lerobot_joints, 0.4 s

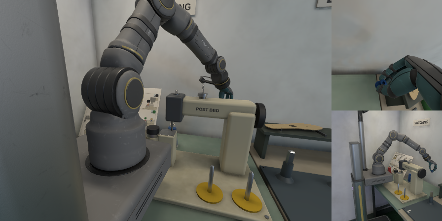R joints 5 30 -27 97 11 20 6, 532 -246 196, 0 0 -100, 77 -64 0, 9, tips 13 26 105, 20 47 106, 5 49 106. Torso joints 574. Base. Camera -214 -215 367, 91 32 -27, 34 -94 2
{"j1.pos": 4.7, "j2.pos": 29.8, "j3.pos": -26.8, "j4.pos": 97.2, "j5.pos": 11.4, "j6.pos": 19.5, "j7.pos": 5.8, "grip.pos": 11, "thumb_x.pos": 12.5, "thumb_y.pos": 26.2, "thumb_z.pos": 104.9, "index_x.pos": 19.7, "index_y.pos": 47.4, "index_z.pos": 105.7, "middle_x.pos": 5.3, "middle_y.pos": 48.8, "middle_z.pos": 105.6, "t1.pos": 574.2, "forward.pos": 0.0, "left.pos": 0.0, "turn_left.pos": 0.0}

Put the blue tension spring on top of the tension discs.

{"j1.pos": -3.0, "j2.pos": 21.8, "j3.pos": -33.0, "j4.pos": 87.9, "j5.pos": 4.7, "j6.pos": 37.4, "j7.pos": 12.1, "grip.pos": 0, "thumb_x.pos": 13.5, "thumb_y.pos": 31.7, "thumb_z.pos": 103.5, "index_x.pos": 19.3, "index_y.pos": 45.0, "index_z.pos": 104.9, "middle_x.pos": 5.3, "middle_y.pos": 46.5, "middle_z.pos": 104.6, "t1.pos": 574.2, "forward.pos": 0.0, "left.pos": 0.1, "turn_left.pos": 0.0}
